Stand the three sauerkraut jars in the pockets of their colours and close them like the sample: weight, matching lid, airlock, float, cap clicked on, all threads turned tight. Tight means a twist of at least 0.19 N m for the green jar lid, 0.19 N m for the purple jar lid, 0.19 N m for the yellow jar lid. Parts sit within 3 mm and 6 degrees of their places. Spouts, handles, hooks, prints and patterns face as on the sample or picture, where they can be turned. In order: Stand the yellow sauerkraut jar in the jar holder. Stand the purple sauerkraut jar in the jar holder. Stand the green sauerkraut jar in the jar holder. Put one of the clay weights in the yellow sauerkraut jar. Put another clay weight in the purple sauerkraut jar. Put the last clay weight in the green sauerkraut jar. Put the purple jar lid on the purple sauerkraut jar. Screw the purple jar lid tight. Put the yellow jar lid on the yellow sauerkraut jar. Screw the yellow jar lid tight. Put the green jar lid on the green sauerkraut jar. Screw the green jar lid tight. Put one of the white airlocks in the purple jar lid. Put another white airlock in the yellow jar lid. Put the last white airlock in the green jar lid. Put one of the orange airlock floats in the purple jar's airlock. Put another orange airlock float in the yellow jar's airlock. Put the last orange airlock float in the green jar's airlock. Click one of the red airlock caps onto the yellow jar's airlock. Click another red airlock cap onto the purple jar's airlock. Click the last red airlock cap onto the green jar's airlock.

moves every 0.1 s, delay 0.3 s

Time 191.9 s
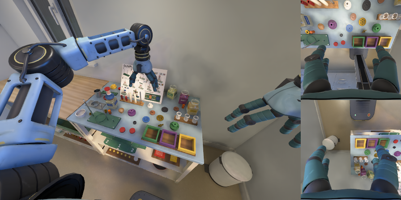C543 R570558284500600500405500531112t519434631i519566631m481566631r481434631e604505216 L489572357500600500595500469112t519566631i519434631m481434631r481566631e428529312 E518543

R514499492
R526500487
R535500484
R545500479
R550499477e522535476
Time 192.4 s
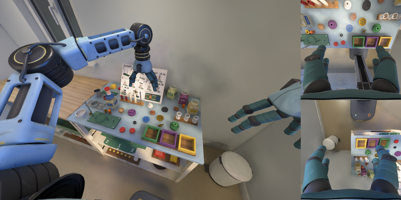C543 R573558283500600500405500530112t519434631i519566631m481566631r481434631e606506214 L489572357500600500595500469112t519566631i519434631m481434631r481566631e428529312 E518543

R549499477e521537478
R544500479
R534500484
R525500488
R514499492
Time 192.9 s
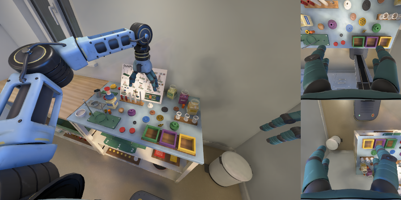C543 R593558274499600501405499530112t519434631i519566631m481566631r481434631e615521203 L489572357500600500595500469112t519566631i519434631m481434631r481566631e428529312 E518543

hold
hold
R499499499500500499500
hold
R499500499
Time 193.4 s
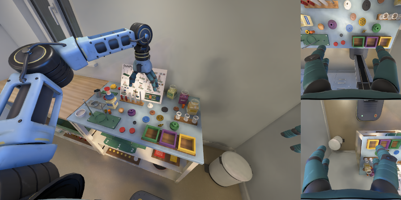C543 R600558271499600500405499530112t519434631i519566631m481566631r481434631e617527201 L489572357500600500595500469112t519566631i519434631m481434631r481566631e428529312 E518543

B500500498
B500502492
B501504482
B501505472
B501507462
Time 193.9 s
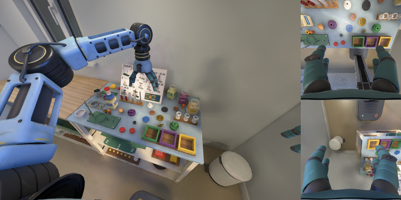C543 R600558271500600500405500530112t519434631i519566631m481566631r481434631e617527201 L489572357500600500595500469112t519566631i519434631m481434631r481566631e428529312 E518543

B501509454
B502510446
B502511439
R499499499 B503513432
B503514427
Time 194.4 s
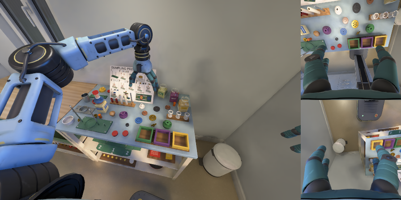C543 R600558271500600500405500530112t519434631i519566631m481566631r481434631e617527201 L489572357500600500595500469112t519566631i519434631m481434631r481566631e428529312 E518543

B503514423
B503515420
B503516417
B504516416
B504515416
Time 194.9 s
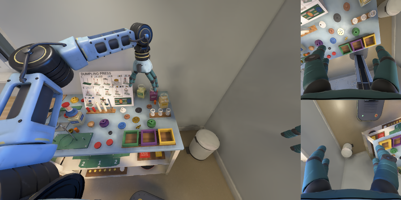C543 R600558271500600500405500530112t519434631i519566631m481566631r481434631e618527204 L489572357500600500595500469112t519566631i519434631m481434631r481566631e426529310 E518543

B503515418
B503515420
B503515424
B503514428
B502512434
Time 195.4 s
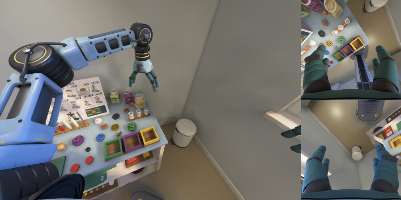C543 R600558271500600500405500530112t519434631i519566631m481566631r481434631e617527200 L489572357500600500595500469112t519566631i519434631m481434631r481566631e428529312 E518543

B502511441
B502509449
B502508457
B501506465
B500505475
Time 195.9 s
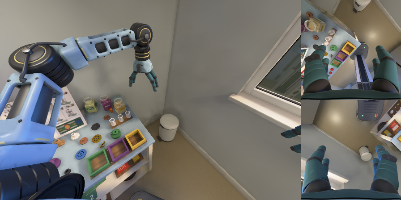C543 R600558271500600500405500530112t519434631i519566631m481566631r481434631e618527203 L489572357500600500595500469112t519566631i519434631m481434631r481566631e427529311 E518543

B500503485
hold
hold
hold
hold
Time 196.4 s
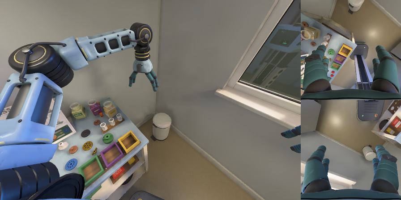C543 R600558271500600500405500530112t519434631i519566631m481566631r481434631e617527201 L489572357500600500595500469112t519566631i519434631m481434631r481566631e428529313 E518543

hold
hold
E509502
E533507
E566515
E600522
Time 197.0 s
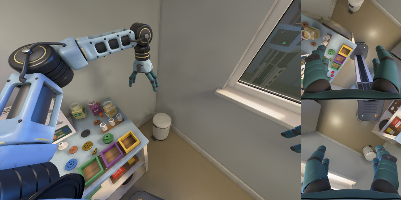C543 R600558271500600500405500531112t519434631i519566631m481566631r481434631e617527200 L489572357500600500595500469112t519566631i519434631m481434631r481566631e428529312 E518543

E624528
E634530
E629529
E608524
E574516
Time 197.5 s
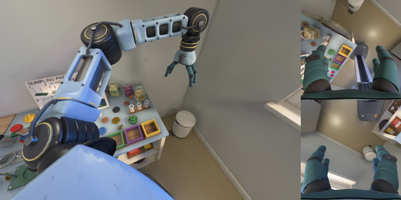C548 R609556227500600500426500567112t519434631i519566631m481566631r481434631e595525155 L543570351500600500574500433112t519566631i519434631m481434631r481566631e469527335 E542548

hold
hold
hold
hold
hold
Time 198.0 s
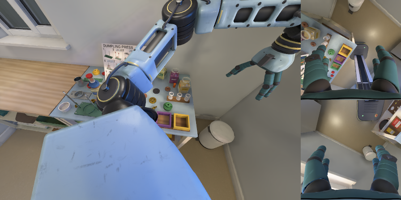C554 R596554180500600500463500593112t519434631i519566631m481566631r481434631e552523121 L592568319500600500537500407112t519566631i519434631m481434631r481566631e519525338 E568554

hold
L498500501t500499500i500501500m500501500r500499500
L497504505500497500500
L495508512500494500500
L492515521500489500500t500495502i500508503m500508503r500492503
L489521529500484500500t500498500i500502500m500502500r500498500
L487527535500480500500t500492502i500513503m500513503r500487503
L485530539500478500500t500499499i500500499m500500499r500500499
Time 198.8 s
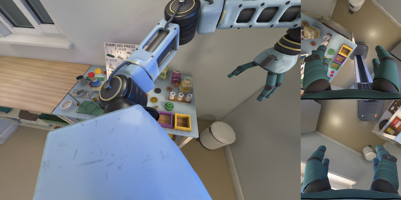C554 R596554179500600500464500593112t519434631i519566631m481566631r481434631e551523121 L592570321500600500539500408112t519565631i519435631m481435631r481565631e518526340 E569554

L484532542500477500500t500491502i500515503m500515503r500485503
L484532543500477500500t500500499i500497498m500497498r500503498
L484532543501476500500t500492501i500513501m500513501r500487501
L484532543501476500500t500502498i500495497m500495497r500505497
L484532542501476499500t500493501i500510501m500510501r500490501
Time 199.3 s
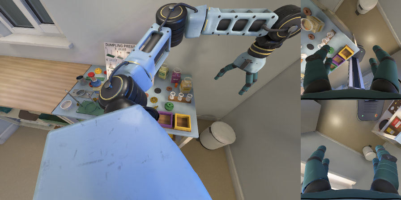C554 R596554179500600500464500593112t519434631i519566631m481566631r481434631e551523121 L588580334500600499562500421098t519558632i519444633m481444633r481556633e512530345 E569554

L484533543501476500500t500504499i500493498m500493498r500507498
L485533542500476500500t500496500i500506500m500506500r500494500e489511506
L485532543500476500500t500502499i500495498m500495498r500505498
L485532543501476500500t500493500i500511500m500511500r500489500
L484531542501477500500t500501499i500497499m500497499r500503499
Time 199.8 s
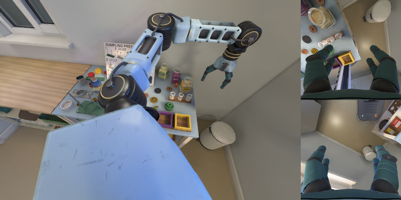C554 R596554179500600500464500593112t519434631i519566631m481566631r481434631e551523121 L581595353500600500587500450090t519554632i519449633m481449633r481552633e504538351 E569554

L485530539501479500500t500495500i500507500m500507500r500493500
L486526534501481499500t500503499i500494499m500494499r500506499
L490521527501484499500i500495499m500495499
L492515520501488500500
L495508511t500501500
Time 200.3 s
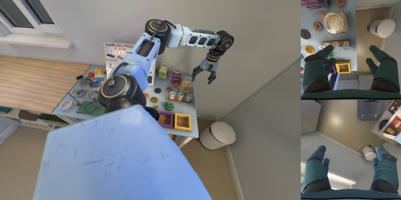C554 R596554179500600500464500593112t519434631i519566631m481566631r481434631e551522121 L576607369499600499598500478083t519551632i519452632m481452632r481548632e502542352 E569554

hold
hold
L499499500500500499500
hold
hold
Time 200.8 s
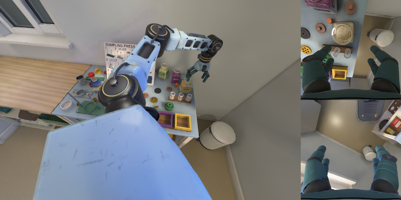C554 R596554179500600500464500593112t519434631i519566631m481566631r481434631e551522120 L573613377500600500600500494090t519553631i519447631m481447631r481553631e502544352 E569554

hold
hold
hold
L499499498
hold
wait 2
